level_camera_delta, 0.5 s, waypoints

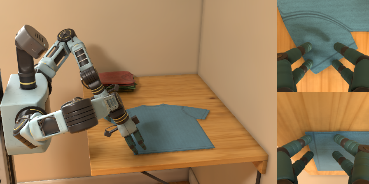R 8 812 1352, 47 88 8, -17 0 99, 37, tips 18 -27 131, 19 27 131, -19 27 132, -19 -27 132. L -114 812 1624, 42 90 7, 17 0 -99, 37, tips 19 27 131, 19 -27 131, -19 -27 131, -19 26 130. Base. Camera 835, 0 39 92, 100 -1 0

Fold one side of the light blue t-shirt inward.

R501502500500500500463t500521495i500472492m500471491r500529491 L500503501501500500484t500495499i500505500m500504500r500498501 B500500500
